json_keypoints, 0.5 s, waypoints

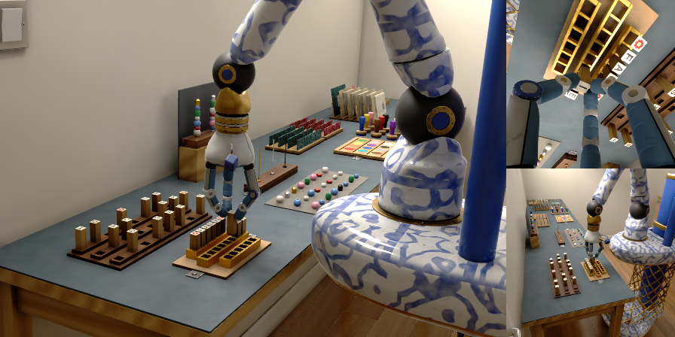R 380 108 79, 2 0 -100, 100 1 2, 10, tips 0 -24 147, 7 4 146, -7 4 146. Base. Camera -155 1070 482, 43 -86 -28, -89 -46 4
{"arm": {"points": [377.4, 107.2, 199.3, 364.8, 107.5, 79.0, 395.2, 107.7, 79.7], "thumb": [0.0, -23.6, 146.8], "index": [6.7, 3.8, 145.5], "middle": [-7.1, 4.3, 145.5]}, "base": [0.0, 0.0, 0.000]}

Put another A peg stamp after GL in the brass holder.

{"arm": {"points": [377.7, 105.4, 194.8, 370.9, 105.9, 74.6, 390.9, 105.7, 75.1], "thumb": [0.0, -21.4, 146.0], "index": [5.5, 2.9, 144.8], "middle": [-5.5, 3.3, 144.5]}, "base": [-0.1, 0.0, 0.000]}
